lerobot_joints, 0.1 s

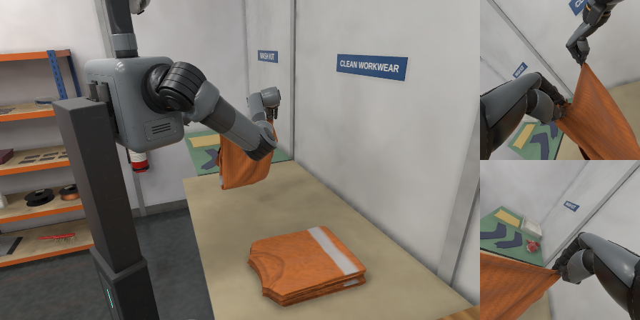R joints 42 19 -38 86 30 -43 12, 701 48 439, 34 27 -90, 69 58 43, 0, tips 11 44 121, 23 43 122, 6 54 128, -13 48 121. L joints 23 64 -57 136 -11 -75 87, 515 151 437, 42 2 -91, -90 -7 -42, 0, tips 15 -39 124, 24 -52 124, 6 -53 126, -13 -48 121. Torso joints 940. Base. Camera -320 -872 791, 61 69 -38, 73 -68 -6
{"right_j1.pos": 41.7, "right_j2.pos": 18.9, "right_j3.pos": -38.2, "right_j4.pos": 86.0, "right_j5.pos": 30.2, "right_j6.pos": -43.1, "right_j7.pos": 11.7, "right_grip.pos": 0, "right_thumb_x.pos": 11.5, "right_thumb_y.pos": 44.1, "right_thumb_z.pos": 121.1, "right_index_x.pos": 23.1, "right_index_y.pos": 42.7, "right_index_z.pos": 122.0, "right_middle_x.pos": 5.6, "right_middle_y.pos": 54.0, "right_middle_z.pos": 127.8, "right_ring_x.pos": -12.6, "right_ring_y.pos": 48.1, "right_ring_z.pos": 121.4, "left_j1.pos": 23.4, "left_j2.pos": 63.9, "left_j3.pos": -57.3, "left_j4.pos": 135.8, "left_j5.pos": -11.4, "left_j6.pos": -75.0, "left_j7.pos": 87.3, "left_grip.pos": 0, "left_thumb_x.pos": 14.9, "left_thumb_y.pos": -38.8, "left_thumb_z.pos": 123.7, "left_index_x.pos": 24.0, "left_index_y.pos": -52.5, "left_index_z.pos": 124.3, "left_middle_x.pos": 5.6, "left_middle_y.pos": -52.6, "left_middle_z.pos": 126.0, "left_ring_x.pos": -12.6, "left_ring_y.pos": -47.7, "left_ring_z.pos": 121.1, "t1.pos": 940.1, "forward.pos": 0.0, "left.pos": 0.0, "turn_left.pos": 0.0}

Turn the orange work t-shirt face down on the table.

{"right_j1.pos": 42.0, "right_j2.pos": 19.0, "right_j3.pos": -38.0, "right_j4.pos": 86.2, "right_j5.pos": 30.3, "right_j6.pos": -43.6, "right_j7.pos": 11.8, "right_grip.pos": 0, "right_thumb_x.pos": 22.7, "right_thumb_y.pos": 75.3, "right_thumb_z.pos": 102.7, "right_index_x.pos": 21.7, "right_index_y.pos": 26.1, "right_index_z.pos": 112.1, "right_middle_x.pos": 5.6, "right_middle_y.pos": 35.4, "right_middle_z.pos": 117.7, "right_ring_x.pos": -12.2, "right_ring_y.pos": 48.1, "right_ring_z.pos": 121.4, "left_j1.pos": 23.8, "left_j2.pos": 64.2, "left_j3.pos": -57.1, "left_j4.pos": 136.3, "left_j5.pos": -10.6, "left_j6.pos": -75.4, "left_j7.pos": 87.1, "left_grip.pos": 0, "left_thumb_x.pos": 22.8, "left_thumb_y.pos": -78.4, "left_thumb_z.pos": 101.6, "left_index_x.pos": 22.1, "left_index_y.pos": -31.2, "left_index_z.pos": 113.2, "left_middle_x.pos": 5.6, "left_middle_y.pos": -36.9, "left_middle_z.pos": 117.3, "left_ring_x.pos": -13.1, "left_ring_y.pos": -48.3, "left_ring_z.pos": 121.1, "t1.pos": 917.8, "forward.pos": 0.0, "left.pos": 0.0, "turn_left.pos": 0.0}
